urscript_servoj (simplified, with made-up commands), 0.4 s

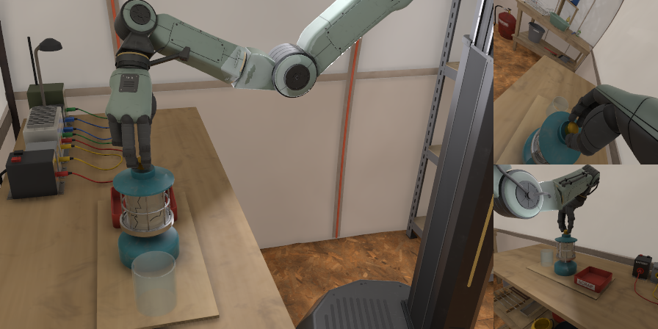R joints -16 41 74 37 -103 -64, 650 298 246, 0 0 -100, -5 100 0, 24, tips 19 34 149, 31 76 150, 8 77 150, -14 52 67. Torso joints 655. Base. Camera 406 1183 698, 4 -89 -46, -100 -6 2
servoj([-0.2879, 0.7239, 1.2972, 0.6434, -1.7943, -1.1167])
rq_move(203)
set_thumb([0.019, 0.034, 0.149])
set_index([0.031, 0.076, 0.150])
set_middle([0.008, 0.077, 0.150])
set_ring([-0.014, 0.052, 0.067])
set_torso([0.655])
set_base([0.000, 0.000, 0.0000])

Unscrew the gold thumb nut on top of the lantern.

servoj([-0.3470, 0.5494, 1.6178, 0.3532, -1.6126, -0.4914])
rq_move(183)
set_thumb([0.019, 0.030, 0.149])
set_index([0.031, 0.082, 0.150])
set_middle([0.008, 0.081, 0.150])
set_ring([-0.013, 0.050, 0.075])
